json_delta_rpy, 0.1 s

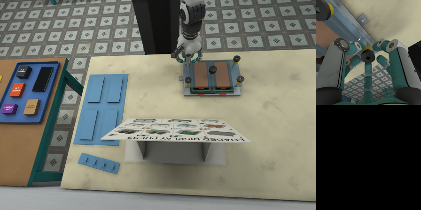R 417 171 83, 0 0 -100, -100 8 0, 38, tips 0 -27 146, 26 -8 147, 16 22 147, -16 21 146, -26 -9 146. Base. Camera 930 109 739, -39 -10 -92, -3 99 -10

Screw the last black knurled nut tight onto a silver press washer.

{"arm": {"position": {"x": -0.1, "y": 0.4, "z": 0.0}, "rotation": {"roll": 0.4, "pitch": -0.2, "yaw": 2.1}}}
